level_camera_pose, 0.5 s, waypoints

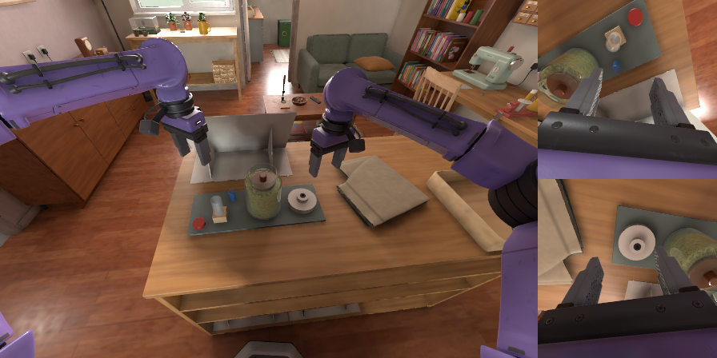R 157 382 420, 0 100 -1, -90 0 -45, 69. L -193 333 413, 1 100 1, -87 0 50, 64. Base. Head 2 46. Camera 1439, 0 72 70, 100 0 0
R539596355500600499410500455069 L452583353501600501413500550064 B500500500 E500500

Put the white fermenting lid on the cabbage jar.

R530628364500600500424500435069 L427584350500600500428500570064
